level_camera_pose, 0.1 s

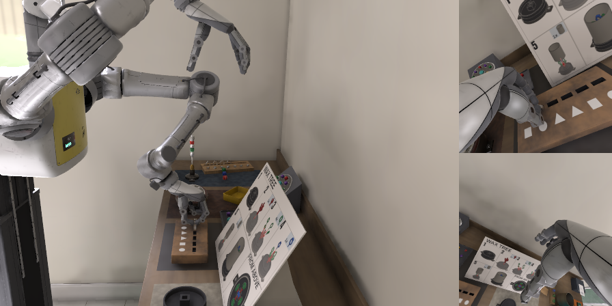R -27 110 995, 0 100 0, 100 0 -6, 104, tips 9 -10 133, 25 112 135, 7 113 135, -11 113 131. L -95 623 1191, 11 99 -8, -99 9 -14, 0, tips 18 -42 122, 19 -60 124, 7 -47 76, -11 -44 68. Base. Camera 1468, 1 31 95, 100 -2 0
R493528499500600500600500494104t500500500i500500500m500500500r500500500 L476656548511599492401509486000t500500500i500500500m500500500r500500500 B500500500

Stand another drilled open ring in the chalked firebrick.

Lt500501500i500499500r500500501
